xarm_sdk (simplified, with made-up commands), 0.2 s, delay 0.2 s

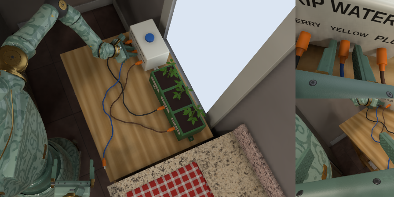R 294 -68 346, -11 95 -30, 98 6 -16, 110. L 482 558 51, 72 36 -59, 44 -90 -1, 27. Base. Camera 458 -247 1460, 7 36 -93, 100 4 9
right.set_servo_cartesian([294.5, -67.9, 345.6, -151.8, -69.9, 66.7])
right.set_gripper_position(850)
left.set_servo_cartesian([482.3, 558.0, 51.2, -178.9, -53.7, 25.3])
left.set_gripper_position(208)
base.move(0.0, 0.0, 0.0)

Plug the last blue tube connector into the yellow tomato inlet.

right.set_servo_cartesian([294.6, -67.8, 345.5, -151.7, -69.9, 66.6])
left.set_servo_cartesian([468.1, 526.6, 77.5, -178.9, -53.7, 17.3])
base.move(-0.2, -0.1, 0.0)
